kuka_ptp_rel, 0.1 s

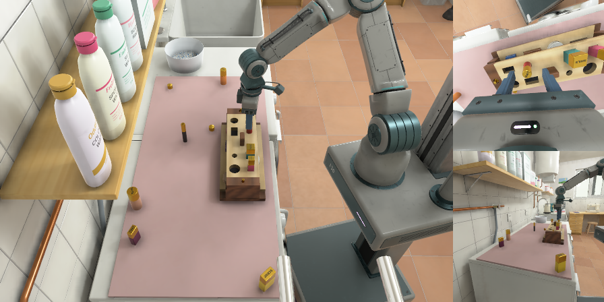R joints -87 -44 -108 117 -51 59 29, 392 -277 160, 0 0 -100, 41 91 0, 58. Torso joints 582. Base. Camera 692 601 1038, -16 -65 -75, -97 25 -1

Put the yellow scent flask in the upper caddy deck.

PTP_REL {A1 -0.16, A2 0.37, A3 1.71, A4 0.26, A5 0.69, A6 1.11, A7 -1.96}
